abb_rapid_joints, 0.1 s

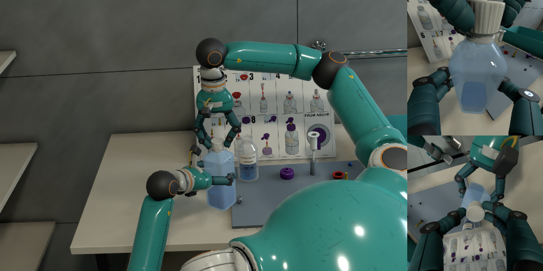R joints 134 54 -72 89 -70 104 -152, 509 -84 1028, 0 0 -100, 76 65 0, 29, tips 0 -24 145, 12 20 147, -12 23 147. L joints 66 23 -17 117 -119 69 -100, 512 -85 934, 29 -89 -36, -95 -31 1, 55, tips 0 38 145, 12 -35 146, -12 -35 146. Torso joints 356. Base. Camera -578 674 1768, 73 -48 -48, -58 -81 -7
T_ROB_R: MoveAbsJ [134.3,54.3,-71.7,88.8,-69.7,104.0,-152.5], vmax, fine, tool0;
T_ROB_R: g_MoveTo 28.7;
T_ROB_R: Set_thumb [0.0,-24.2,145.5];
T_ROB_R: Set_index [11.5,20.5,146.9];
T_ROB_R: Set_middle [-11.5,22.6,146.9];
T_ROB_L: MoveAbsJ [66.3,23.4,-17.0,116.6,-119.5,69.3,-99.8], vmax, fine, tool0;
T_ROB_L: g_MoveTo 55.5;
T_ROB_L: Set_thumb [0.0,37.8,144.8];
T_ROB_L: Set_index [11.5,-34.6,146.3];
T_ROB_L: Set_middle [-11.5,-34.9,146.1];
Set_torso [356.1];
Set_base [0.0,0.0,0.0];

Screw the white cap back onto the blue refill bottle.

T_ROB_R: MoveAbsJ [134.3,54.3,-71.7,88.9,-69.7,104.0,-152.4], vmax, fine, tool0;
T_ROB_R: g_MoveTo 9.6;
T_ROB_R: Set_thumb [0.0,-3.0,137.4];
T_ROB_R: Set_index [11.5,7.0,141.3];
T_ROB_R: Set_middle [-11.5,5.3,141.3];
T_ROB_L: MoveAbsJ [66.3,23.5,-16.9,116.6,-119.4,69.3,-99.7], vmax, fine, tool0;
T_ROB_L: g_MoveTo 40.5;
T_ROB_L: Set_thumb [0.0,-2.0,130.8];
T_ROB_L: Set_index [11.5,-2.6,136.6];
T_ROB_L: Set_middle [-11.5,-4.4,137.1];
Set_base [0.0,0.2,0.0];
